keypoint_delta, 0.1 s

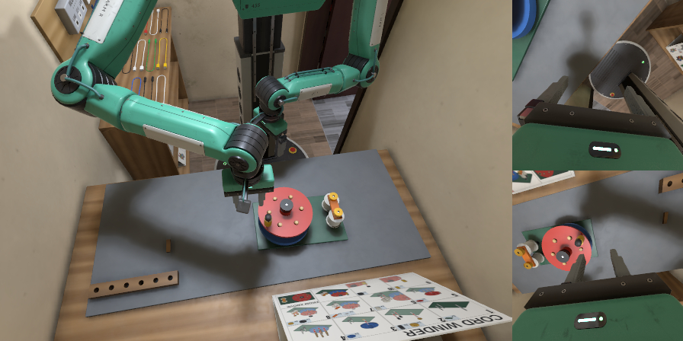R -16 626 324, 1 100 -4, -99 0 -12, 48. L 44 729 605, 0 100 0, -62 0 78, 110. Base. Camera 851, 0 83 56, 100 0 0

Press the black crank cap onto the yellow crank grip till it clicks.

R476480498528501510470501503 L500500500 B500500500
